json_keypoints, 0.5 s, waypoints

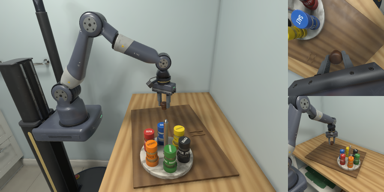R 559 13 154, 1 0 -100, -85 53 -1, 36. Base. Camera 548 -725 556, -11 90 -43, 99 9 -6
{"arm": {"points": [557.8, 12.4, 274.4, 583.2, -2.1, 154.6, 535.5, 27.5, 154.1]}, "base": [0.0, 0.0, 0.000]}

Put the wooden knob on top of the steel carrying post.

{"arm": {"points": [559.3, -100.8, 335.5, 585.2, -95.2, 215.8, 536.5, -107.4, 215.2]}}
